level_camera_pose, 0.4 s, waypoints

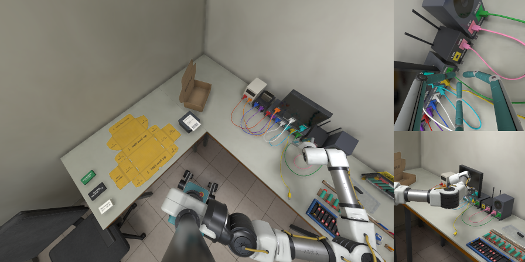R 687 845 255, 47 75 46, -55 66 -51, 22, tips 0 -18 200, 15 8 199, -15 8 199. Base. Camera 932, -1 93 37, 100 1 0
R672711314547575546445566449022t500500500i500500500m500500500 B500500500

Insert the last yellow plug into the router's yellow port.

R671708296538589527415545473024t500499500i501501500m499501500
